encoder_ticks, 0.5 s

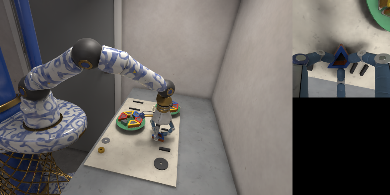R joints 14 52 41 83 -38 59 -42, 591 110 25, 0 0 -100, 21 98 0, 32, tips 0 -24 133, 21 12 132, -21 11 132. Torso joints 526. Base. Camera 624 -524 561, -15 87 -47, 97 21 8
2203,2645,2515,2991,1620,2715,1575,32,0,-24,133,21,12,132,-21,11,132,526,0,0,2048

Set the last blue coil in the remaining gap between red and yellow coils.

2231,2545,2546,3046,1675,2752,1596,17,0,-20,130,13,7,128,-14,8,129,526,0,0,2048
